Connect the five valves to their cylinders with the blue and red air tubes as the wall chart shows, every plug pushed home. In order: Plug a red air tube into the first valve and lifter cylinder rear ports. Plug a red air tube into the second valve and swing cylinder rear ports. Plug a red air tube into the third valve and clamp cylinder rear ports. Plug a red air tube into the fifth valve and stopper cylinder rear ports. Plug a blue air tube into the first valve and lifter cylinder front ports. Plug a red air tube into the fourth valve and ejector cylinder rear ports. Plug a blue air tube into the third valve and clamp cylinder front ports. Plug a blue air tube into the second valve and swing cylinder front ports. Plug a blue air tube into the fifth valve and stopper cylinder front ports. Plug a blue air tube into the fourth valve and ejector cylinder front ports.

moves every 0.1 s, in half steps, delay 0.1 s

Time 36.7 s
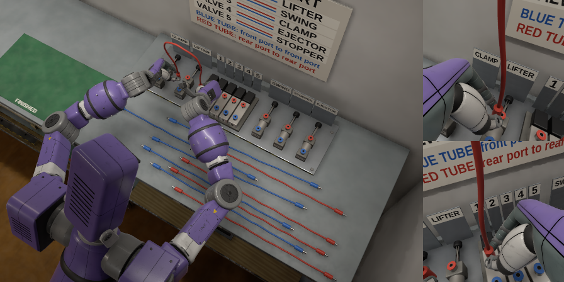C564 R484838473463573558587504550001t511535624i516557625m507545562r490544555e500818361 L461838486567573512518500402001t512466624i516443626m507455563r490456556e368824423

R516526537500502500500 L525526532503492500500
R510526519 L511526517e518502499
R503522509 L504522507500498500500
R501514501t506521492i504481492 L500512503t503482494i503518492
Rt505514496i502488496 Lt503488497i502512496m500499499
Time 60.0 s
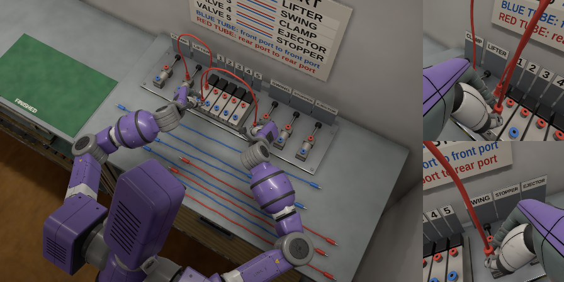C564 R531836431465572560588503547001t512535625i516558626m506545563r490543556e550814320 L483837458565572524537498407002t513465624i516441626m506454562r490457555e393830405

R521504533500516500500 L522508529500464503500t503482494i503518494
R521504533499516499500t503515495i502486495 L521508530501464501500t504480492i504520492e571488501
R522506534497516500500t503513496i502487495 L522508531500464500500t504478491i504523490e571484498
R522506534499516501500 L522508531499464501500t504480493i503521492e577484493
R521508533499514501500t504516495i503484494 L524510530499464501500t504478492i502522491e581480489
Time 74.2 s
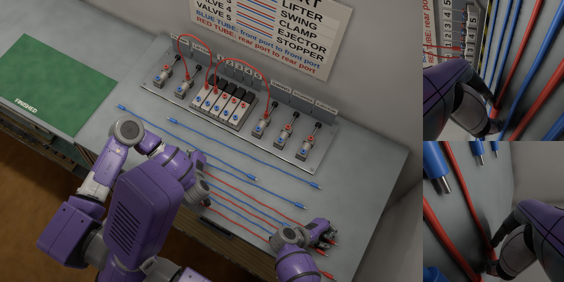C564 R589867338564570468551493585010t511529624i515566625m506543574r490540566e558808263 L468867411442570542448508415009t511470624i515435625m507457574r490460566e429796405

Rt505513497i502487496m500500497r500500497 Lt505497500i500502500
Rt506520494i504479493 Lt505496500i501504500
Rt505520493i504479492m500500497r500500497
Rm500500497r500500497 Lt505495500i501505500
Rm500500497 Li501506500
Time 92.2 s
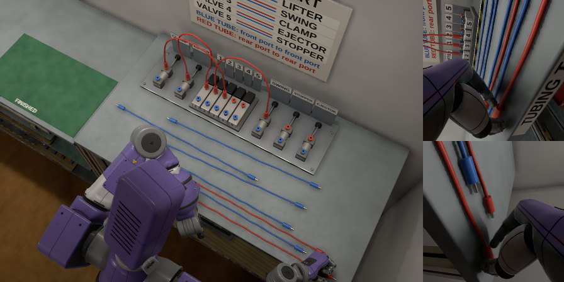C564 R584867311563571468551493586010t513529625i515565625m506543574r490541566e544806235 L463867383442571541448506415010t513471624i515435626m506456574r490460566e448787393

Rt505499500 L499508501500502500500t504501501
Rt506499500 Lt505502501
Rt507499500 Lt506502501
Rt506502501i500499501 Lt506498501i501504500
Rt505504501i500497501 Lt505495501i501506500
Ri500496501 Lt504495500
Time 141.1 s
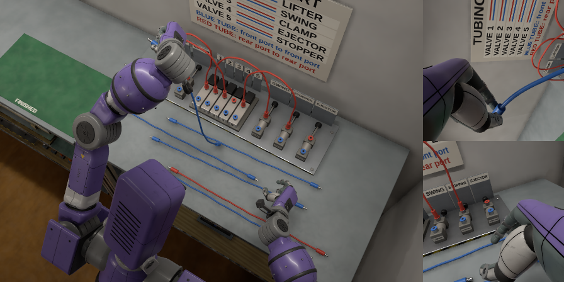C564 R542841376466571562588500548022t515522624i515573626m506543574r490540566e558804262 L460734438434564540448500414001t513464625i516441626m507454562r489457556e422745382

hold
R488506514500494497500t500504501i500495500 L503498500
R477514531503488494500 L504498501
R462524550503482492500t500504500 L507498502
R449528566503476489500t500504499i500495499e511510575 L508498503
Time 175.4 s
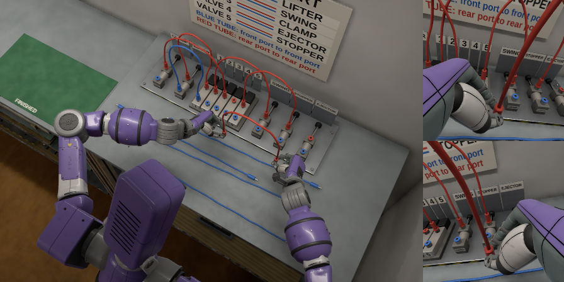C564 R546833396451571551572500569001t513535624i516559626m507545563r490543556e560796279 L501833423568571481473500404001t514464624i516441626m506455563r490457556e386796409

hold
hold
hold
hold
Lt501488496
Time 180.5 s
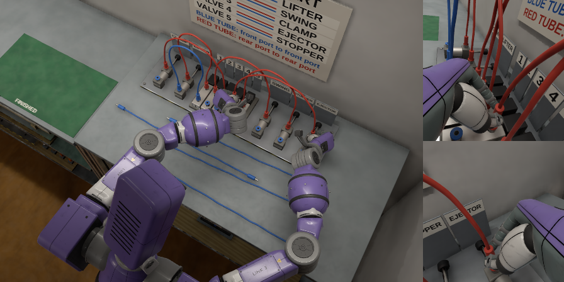C564 R580844425482574565597502524001t513535624i516559626m507545563r490543556e554800314 L512844466540573556583498444001t514464625i517441626m506455563r490457556e445805396

R500510500 L497510500496500493500
R500506500 L500508500
R500508500 L500510500499500499500
R500510500 L500510500
R500508500
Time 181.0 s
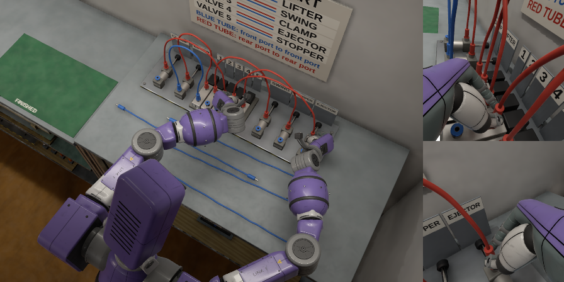C564 R581846425482573566597502524001t513535624i516559626m507545563r490543556e554802313 L512847466542573554583493444001t514464625i517441626m506455563r490457556e444806397

hold
hold
R500508500t501513496i502487495 L501508499
R500514500t502516495i503483494 L500514500t503484494i502516494
R499522501t502519493i504481492 L501520501t503481493i502518493
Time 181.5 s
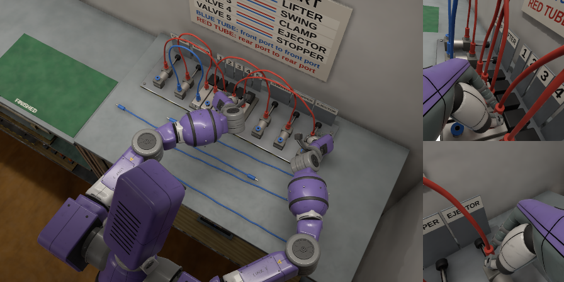C564 R581847425482573566597502524001t513535624i516558626m507545563r490543556e554803313 L511847466543573554583493444001t514464625i517441626m506455563r490457556e444806397

R499526501t502522492i504478491 L501526501t503478491i503522491
R500526500t503526490i504475489 L503526500t503475489i504525489
R501528501t503528488i503472487 L503528500t503472487i504528487
Rt503531485i504469484 Lt503469486i505530485
Rt504534483i507466482 Lt504467484i507533483
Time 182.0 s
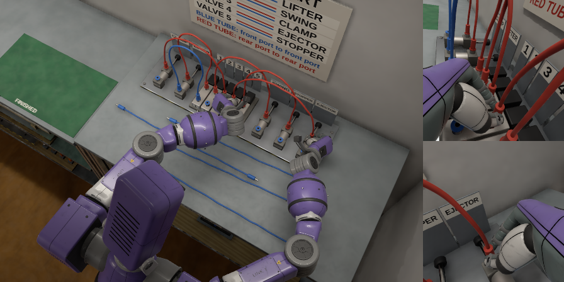C564 R580850425482572567597501524000t514536624i516558626m507545563r490543556e554804313 L511850466543572555583493444000t515463624i517442626m506455563r490457556e444808396

R500506500 L501506501
R500496500t504533484i507466482e501490501 L501496501t503467483
R500494500e501490501 L501494501
Re500492500 Le500490500
Rt503527488i505473487r499501500 Lt504474489i505527488
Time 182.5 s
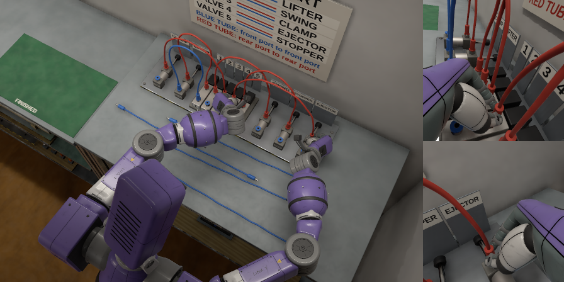C564 R580849425482573566597502524000t513536624i516558626m507545563r490543556e554804314 L512850466542573554583493444000t513463624i516442626m506455563r490457556e444808397

Rt503521492i504478491m500500499 Lt504482493i504519492m500499499r500500499
Rt502517494i503482493 Lt503487496i502514495
Rt501506498i501493498m500501500r501500500 Lt501495499i500505499m500501500r500499500
Rt501500500i500501500m500500501r501499500 Lt499500500i498500500m500501501r500500501
Rt501499500 Lt500501500i499499500
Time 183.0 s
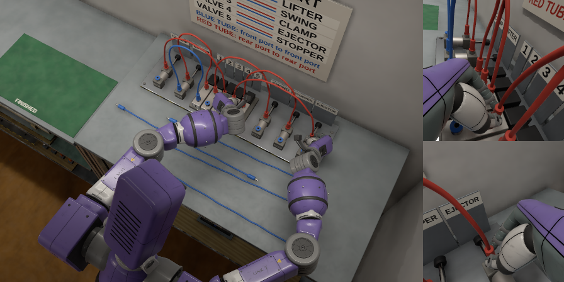C564 R580849425482573566597502524002t512535624i516559626m507545562r490543556e554803314 L512849466543573554583493444001t512464624i516440626m506455562r490456555e444807396

Rt501499500i500501500 Lt501501499i500499499
Rt501498500i500502500 Lt501502499i500498499
Rt500495499i499505499m500499501r500499502 Lt501505499i499495499m500500502r500501501
Rt501494500i499505499m500498504r500499505 Lt502506500m500502504r500502505
R500502500t502496500m500497505r500497506 Li499497500m500501507r500503507
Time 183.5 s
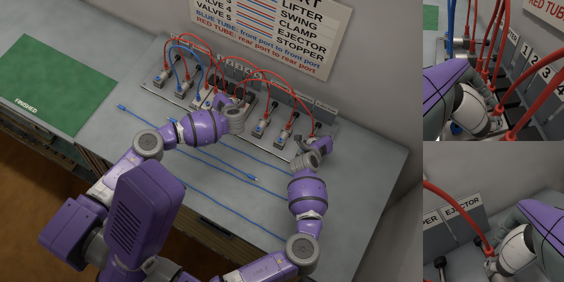C564 R580849425482573566597502524009t513530624i515564626m507544564r490542558e554803314 L512849466543573554583493444008t513469623i515436625m506456565r490458557e444807397

Ri500501500m500500507r500498506 Lt502502501m500500504r500502507
R501500499m500500505r500499505 L499500499m500500503r500501505
R503494489r500500504 L490494487m500500502r500500503
R506488477m500500502 L478484474r500500502
R505482462m500500502 L461472460m500500502
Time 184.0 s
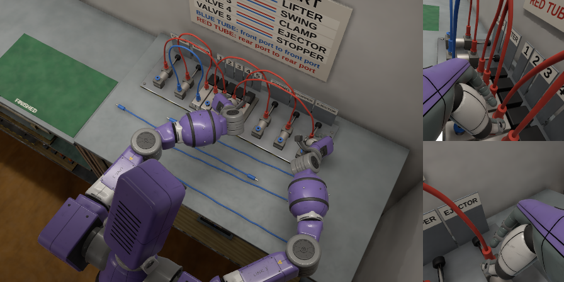C564 R581848424482573566597502524011t515528624i515565626m507543571r490540565e554803313 L510848464542573554583493444011t515471624i515434626m506457570r490460565e443807398

R502478451499500499500 L447466448500502503500m500500502
R497474439490496493500m499501502 L430464445497510511500m500500502e417468538
R491472436482490487500 L422466451495518524500m500500502e416460531
R484474440473484481500 L413476470492526535500m500500502
R477480447469482477500m500500501 L411488489491532542500
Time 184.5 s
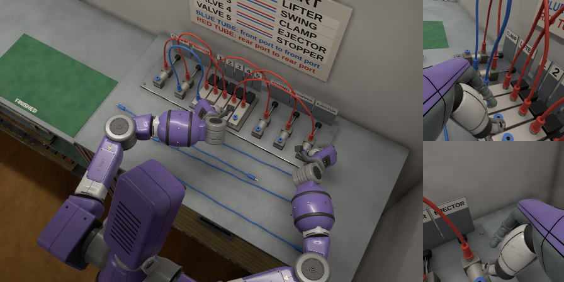C564 R580842410485579560596497528011t515528624i515565626m506543574r490540566e558799300 L494840452539578550578501437011t515471624i515434626m507457572r490460566e424800407

R467486454465482475500 L408496506489534546500m500499502
R455490462464482474500e497464494 L411502514489534546500e419476509
R442496472464480474500e496474504 L411506520489536546500e419474503
R438500482464480474500e491472525 L412506521491536545500e424478502
R435506490464482474500e487470538 L412506524491536545500e424480496
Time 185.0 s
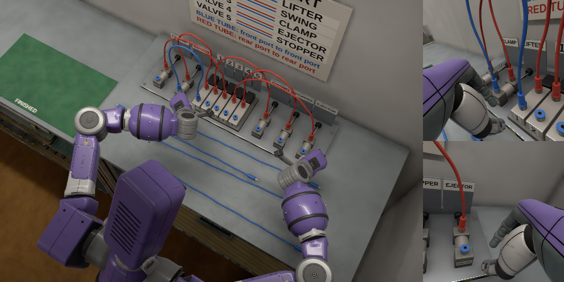C564 R570840398497595532588487546011t515528624i515565626m506543574r490540566e559791296 L470841453517593534550521416011t515471624i515435626m507456574r490460566e402793410

R434506497464482474500e482468551 L415508524491534545500e429484490
R431510500465482475500e479474556 L413510523491534545500e432490488
R432512502465482475500 L415510521492534544500e431492486
R432512502466482474500 L415510521492536544500e434492483
R431512503465482473500 L413510523492536547500
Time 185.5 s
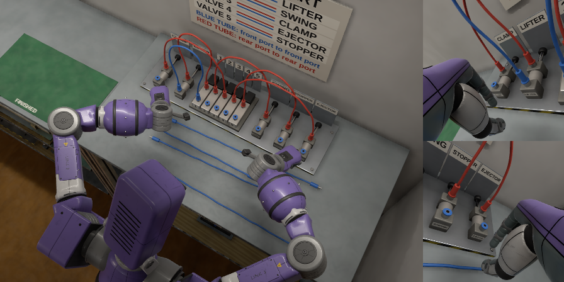C564 R554842397517598502576485563011t515528624i515565626m506543574r490540566e554784308 L447843459488596526511527404011t515471624i515435626m507456574r490460566e384790408

R432514502465482475500 L415510521491534545500
R433514503465482475500 L413510520491534545500
R435518502465482475500 L413512520491536545500
R435522502466482474500e445490570 L415512518492536544500e444502474
R436530500465482473500 L413520520494536545500
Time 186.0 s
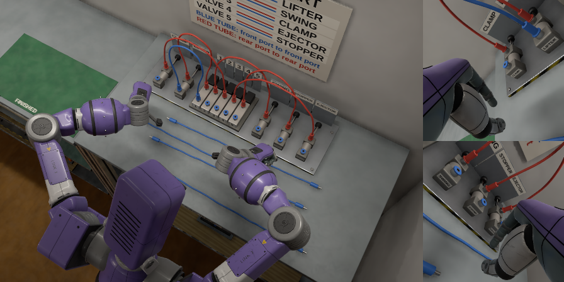C564 R537846396541588478561491578011t515528624i515565626m506543574r490540566e544781326 L423845465458587528470516406011t515471624i515435626m507456574r490460566e368790403

R442536500468484475500 L419528517494532542500e452522477
R456546501475488483500 L429542516494524531500e462528481
R470548501486492491500 L446550513495514518500e473526487
R489540500 L470546507
R496530499 L489542500500502503500
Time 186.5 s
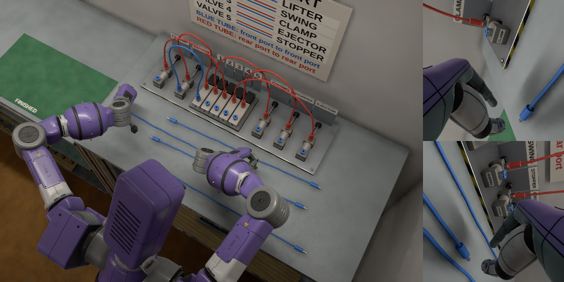C564 R526856396557574466551500586011t515528624i515565626m506543574r490540566e531783341 L405854469443575534449500414011t515471624i515435626m507456574r490460566e357795397

R500516500500500500500 L499522499
L500508500
hold
hold
R501516504503500494500 L503522497506502500500
R501530507506500489500 L504544496513504502500
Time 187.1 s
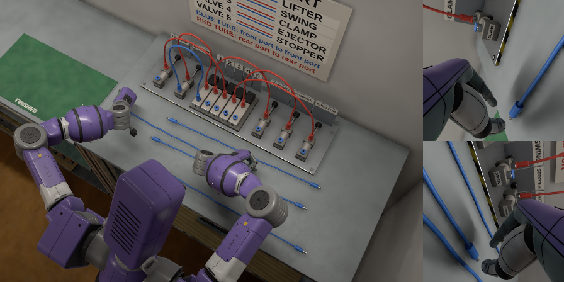C564 R526859396557574466551500586011t515528624i515565626m506543574r490540566e531786342 L404858469443574535448500414011t515471624i515435626m507456574r490460566e356797397

R500534506504500487500 L504550496513504502500e503528503
R500526503504500490500 L503540497508504500500
R500516500e503526503 L500524500506502500500
R501510501e507524499 Le500504500
R503514503 L497508500t505500501
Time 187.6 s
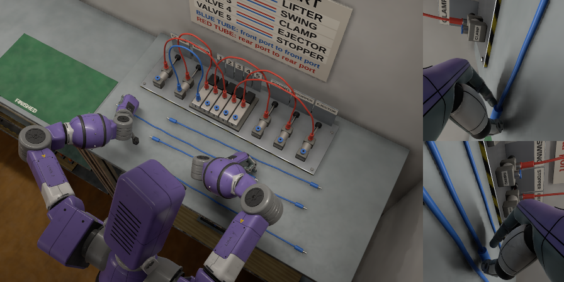C564 R526865397563571468551493586011t515528624i515565626m506543574r490540566e528792345 L405867469443570543446507416010t511471624i515435626m507456574r490460566e357802398

R501518504 Lt506501501
R499520501 Li500501500
R500510500 Lt507501500
Rt505500501 Lt508501500
Rt506500501i500499500 Lt509502500
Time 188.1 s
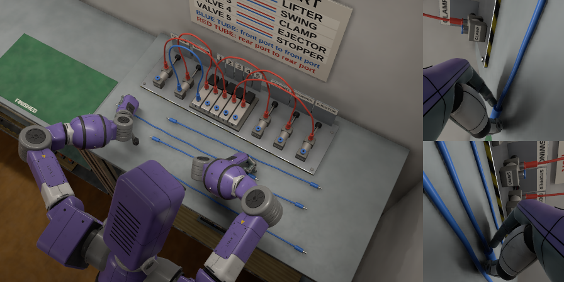C564 R526867397563571468551492586010t511529624i515566626m506543574r490540566e528795345 L405867469443570543446507416010t511470624i515435626m507456574r490460566e358802398

Rt505502501i500496500 Lt507498501i501505500
Rt505505500i501494500 Lt504497501i501507500
Rt504506500i501493499
Rt504507500i501491499 Lt503495500i501508499
Rt504506500i501491499 Lt503493500i501509499
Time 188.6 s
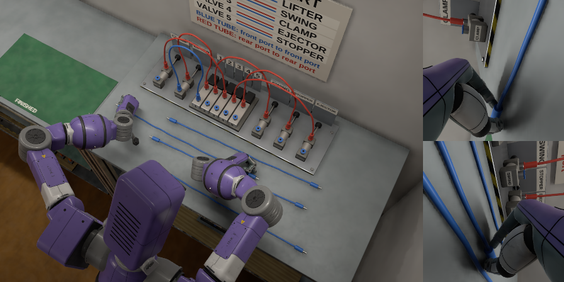C564 R526867397563571468551492586005t511533624i515564626m506543574r490540566e528795345 L405867469443570543446508416007t512469625i515438627m507456574r490460566e357802398

Rt503506500 Li501509499
Rt503506500i501490499 Lt503494500i501510499
Rt503505499i501491498 Lt504494498i502510497
Rt504513495i503482493m500500498r500501498 Lt504485495i503519493m500500497r500500498
Rt505521491i505474489m500500497r500500497 Lt505477491i505527488r500500497
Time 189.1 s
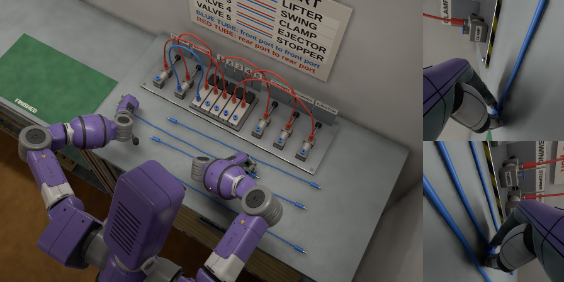C564 R526867398564571469551492586001t512536625i515561627m506543574r490540566e528795345 L405867469443570543446508416002t512465625i515441627m507456574r490460566e357802398

R500508497t505524490i505471487 L499508499t505476490i506528487m500500497
R499498499499500504500m500500497r500500497 L499498499494498497500t505475490i506529487m500500497r500500497
R499486499503502509500m500500497r500500497 L500486497493496493500m500500497r500500497
R497476500505506514500m500500497 L501474499490492487500m500500497
R499466501510512519500t504520492i502475489m500500497r500500497 L503466500489486483500t504482494i504521492m500500497r500500497
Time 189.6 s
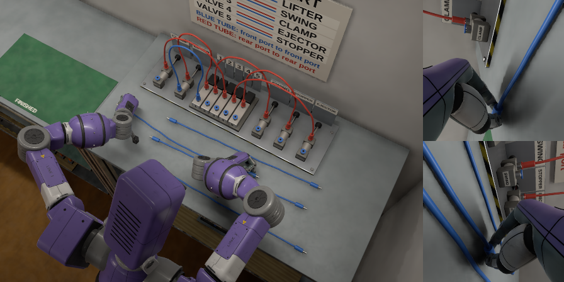C564 R526865398561573469552492585000t512538624i518559627m506544570r490540561e529794344 L405865468445573540448507415000t513464624i516442626m507456569r490460561e357801398

R500464503514518520500t504513496i500483494m500500497 L501462501489478480500t503488497i502515495m500500497
R503462503515522521500t505510497i499486495m500500497r500501497 L501462501489474477500i502515495m500500497r500499497
R503460500517520523500i500486495m500500497 L500460503488474473500m500500497
R501458499519518526500t505512496m500500497e527478471 L500458503488478470500t504486495m500500497r500499498e499494499
R500456500524510527500r500501499e514484480 L499456501488488467500e480488486
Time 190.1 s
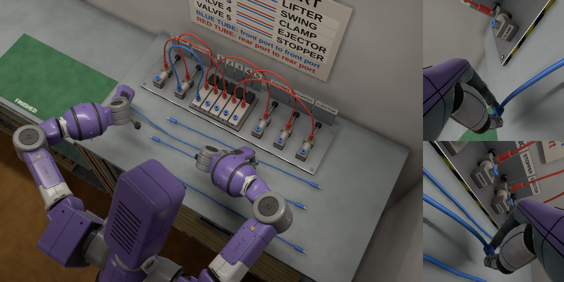C564 R526856398541587472566493575001t514536625i516559626m506544565r490541557e535790339 L406856468456587522467507406001t512466625i517443627m507456565r490459557e356798397

R500454500525504529500e539484454 L499456499488496464500
R500458500526500530500t502513496m500501499r499501499e543492447 L500456500488498462500t504485495m500499499r500498499
R501458501529500530500t501514495i502485495r499501499e543490441 L507458502487500460500t504486496i501514495
R501466504526500530500t501513496i502487496m500501499 L510466502488500462500
R501464507526500530500 L511464503488500462500
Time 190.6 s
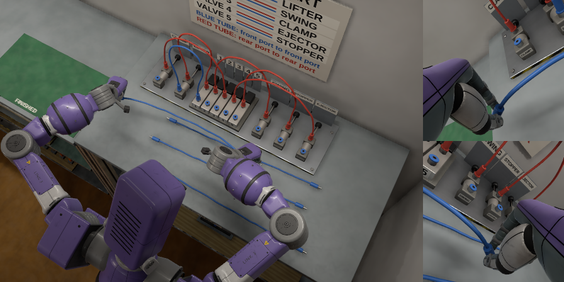C564 R525844399513599495571494571001t514536624i516559626m506545563r489543556e546786324 L408845468489599509473506404002t514466624i516443627m507455563r490457556e349797391

R501470510526500530500 L516470502488500462500
R498474513526500530500i502486495 L521472502488500462500
R495478515526500530500t502514496i502485495 L531478498488500462500
R488480520528500529500t502513496i502486495 L538480494488500462500
R483482525528500529500 L553482485488502462500t501486496
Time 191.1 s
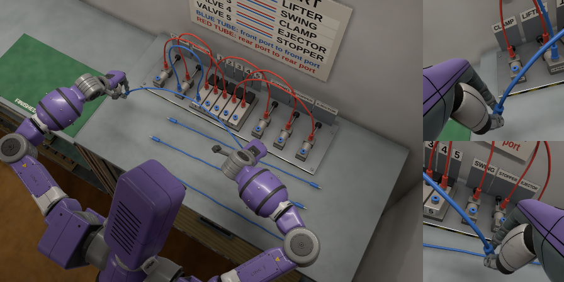C564 R523838403489598516572496570001t514536625i516559626m506545563r489543556e552789315 L415838467519598499474504403002t514466625i516443626m507455563r490457556e347797390

R474484531526500530500e507520485 L565486478488502462500
R467488535526500530500e504518496 L581490469486502463500e501500501
R461490538525500529500 L590492463488502464500e511496509
R457494536525498526500t502516495i502484495 L591494459488502467500
R454496536524500524500t501513496i501487496 L590494458489502469500
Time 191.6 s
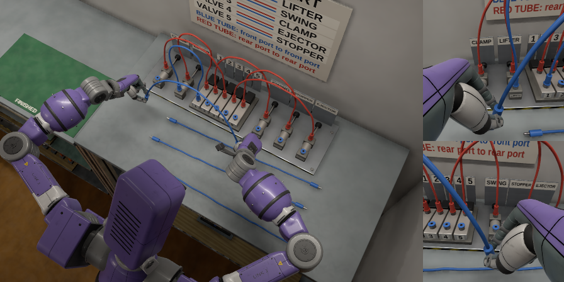C564 R514834413466586538572499569001t514536625i517559626m506545563r489543556e554795313 L435834460550586488474502404002t513466625i516443626m507455563r490457556e348797391

R457500533521500524500t502514495i502486495 L586498459491500470500t502484495i502515495
R460498530518500522500t502513496i502486495 L578498463491500473500t502486496i502514495
R468498525514500514500t502514495i502485495 L564500469493502479500
R478498518510500507500t502513496i501487496 L546500478496502487500
R488500511 L523498489
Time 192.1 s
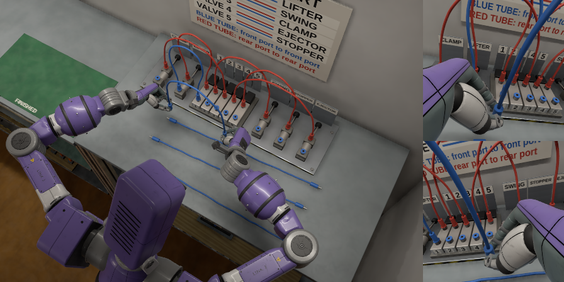C564 R504833421452572550572500569001t513536624i516559626m506545563r489543556e552802317 L456833450567572481473500404002t513466625i516443626m507455563r490457556e353798395

R496500504501500501500
L500500500
hold
hold
hold
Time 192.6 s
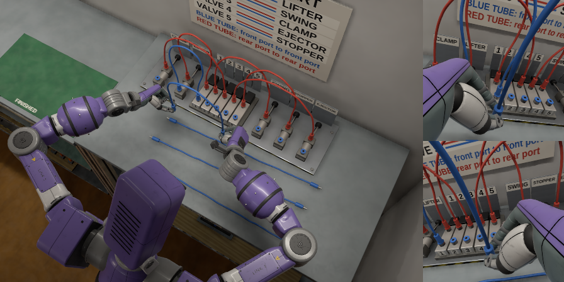C564 R503833422451571551572500569001t513536624i516559627m506545563r489543556e552803318 L458833449568571481473500404002t513466625i516443626m507455563r490457556e354798395

hold
hold
hold
hold
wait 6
R497500506500502500500 L494500506500498500500
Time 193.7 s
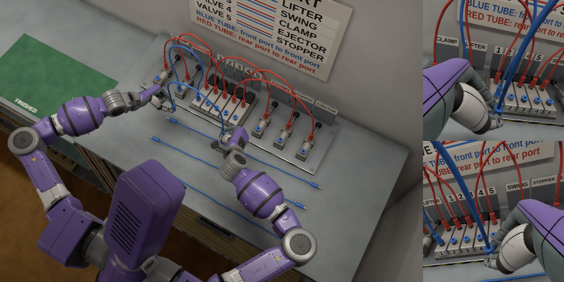C564 R503833422451571551572500569001t513536624i516559627m506545563r489543556e552803318 L458833449568571481473500404002t513466625i516443626m507455563r490457556e354798395

R493502513500506500500 L487502515500494500500
R485504522500510500500e484496529 L477504525500490500500e496494496
R480506528499512501500 L470506532499488501500
R480506531497514500500 L467504538499486501500t501485495
R480508534497516500500 L465506539500484503500
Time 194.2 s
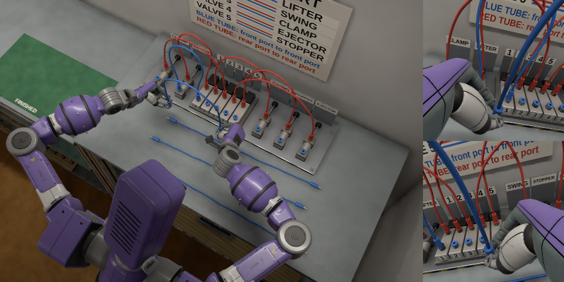C564 R500834427455571554577501564001t513536624i516559627m506545563r489543556e549803324 L453834455569571485480499402002t513466625i516443626m507455563r490457556e353798395

R480508534499516499500t501513496i502486495 L465506539501484501500
R477508534499516499500 L465506539501484501500
R478506532499516499500 L465506539500484500500
R478508532499516501500e463498539 L467506538499484501500
R480508534499516501500 L465506539499484501500
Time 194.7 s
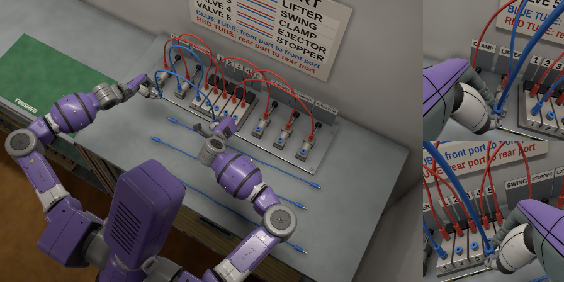C564 R495836436463572559585501552001t512536624i516559626m506545563r489543556e540804335 L444836465570571495494499400002t512466624i516443626m507455563r490457556e352799394

R481508535499516499500 L467506538500484503500
R484510535499516499500 L465506539501484501500
R488508537499516499500 L468504539500484500500
R495508538497516500500 L472508541499484501500
R501510538497516500500 L478510543500484503500
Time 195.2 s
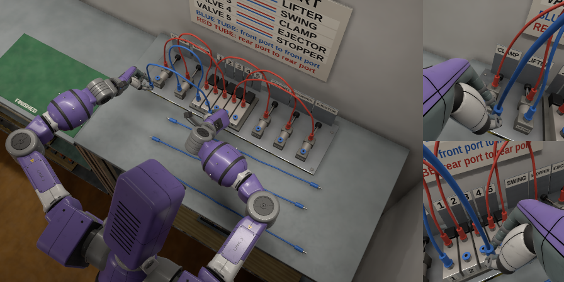C564 R491838445472573562592502540001t512536624i516559626m506545563r489543556e529805345 L435837476569572504508498400002t511466624i516443626m507455563r490457556e352799394

R509510536500516500500 L489512546500484503500t504486496
R514510534500516500500 L502512548500484500500
R516510534500516500500e464498521 L515512547500484500500t504485496i503515495e543494525
R516512531499514499500 L522514543501486501500t503482494i503518493
R515512527 L522512537501490501500t504480493i504520492
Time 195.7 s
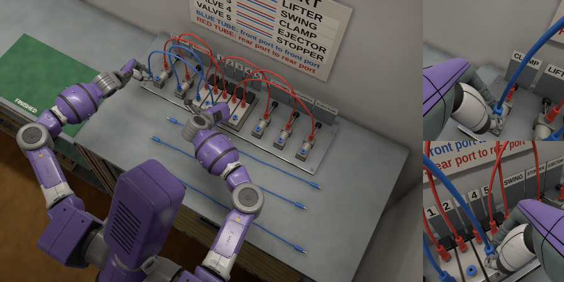C564 R494841455480574564596503526001t512536624i516559626m506545563r489543556e519806352 L435841488567573513521498402002t512466625i516443627m507455563r490457556e359799399

R514514520t503516495i503484495 L518516530t504478492i504522491
R508514511t502513496i502487496 L510516519t504480493i503520492
R503510506 L506514509t504487496i499513495
R500506503
Lt505487496
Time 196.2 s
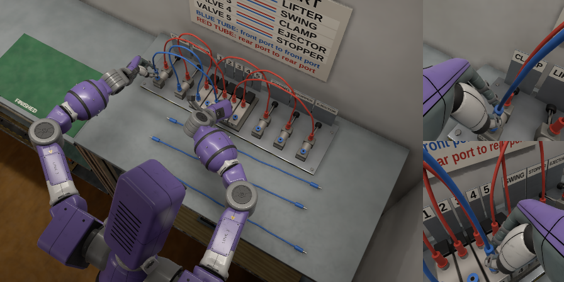C564 R497844458482574564597502524001t512536624i516559626m506545563r489543556e514807354 L438844494566573515524498403001t511465624i519443627m507455563r490457556e366799403

L500500500t506487496
hold
hold
hold
hold
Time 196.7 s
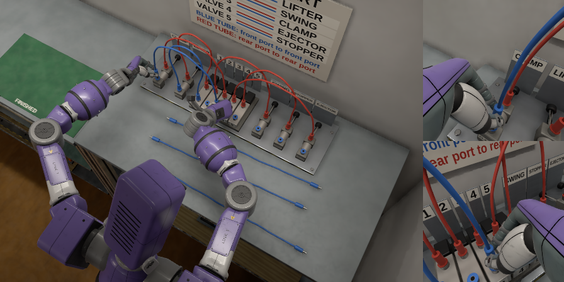C564 R497844458482574564597502524001t512536624i516559626m506545563r489543556e514807354 L438844494566573516524498403002t514466625i516442626m507455563r490457556e367800403

Lt501486496
hold
hold
hold
hold
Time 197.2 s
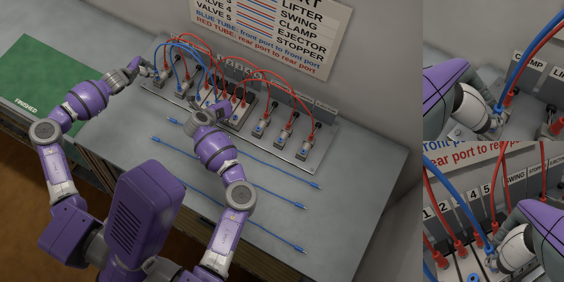C564 R497844458482574564597502524001t512536624i516559626m506545563r489543556e514807354 L438844494566573516524498403002t513466625i516442626m507455563r490457556e367800403

hold
hold
hold
hold
hold
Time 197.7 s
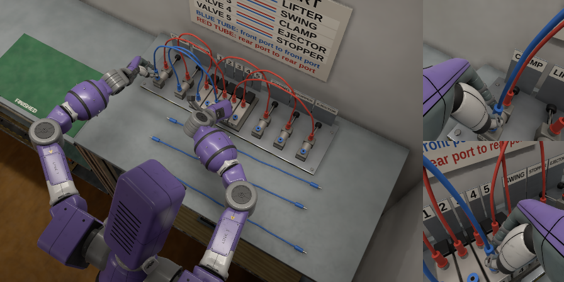C564 R497844458482574564597502524001t512536624i516559626m506545563r489543556e514807354 L438844494566573516524498403002t513466625i516442626m507455563r490457556e367800403

R500504500500500506500 L500504500500500503500
R500506500500500511500 L501506499
R501508499 L501508499
R501506499 L500508500
R500508500 L500510500
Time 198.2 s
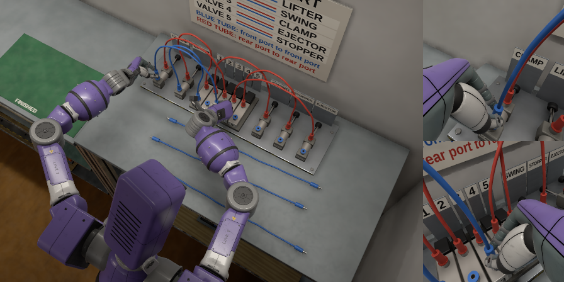C564 R497846458478573564597507524001t512536624i516559626m506545563r489543556e515808353 L438846494565574516525499403002t513466625i516442626m507455563r490457556e367800403

R500510500 L500510500
R500508500
hold
hold
hold
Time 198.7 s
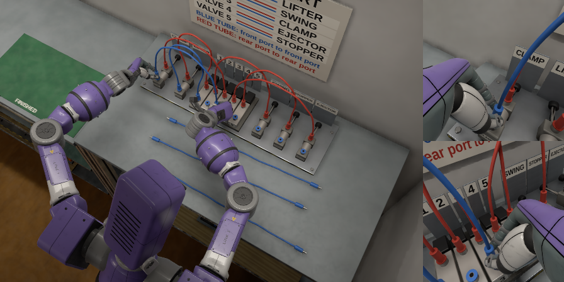C564 R497847458479573564597507524001t512536624i516559626m506545563r489543556e515809353 L438847494565574516525499403002t513466625i516443626m507455563r490457556e367800403

L500502500
L500504500
hold
Lt501484495i502515495
Lt501482494i503517494
Lt502480493i504520493
Lt502478491i504523491
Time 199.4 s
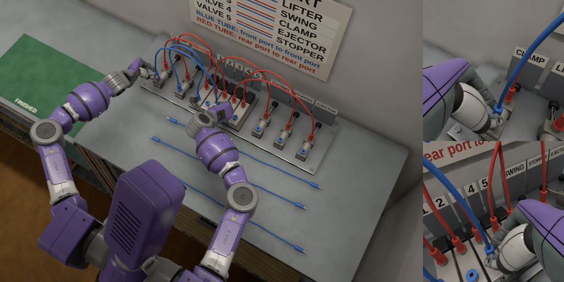C564 R497847458478573564597507524001t512536624i516559626m506545563r489543556e515809353 L438847494565574516525499403002t513465625i516442626m507455563r490457556e367800403

Lt503477491i503523490
Lt503475490i500525489
Lt505474489i503526488
Li504526488
hold
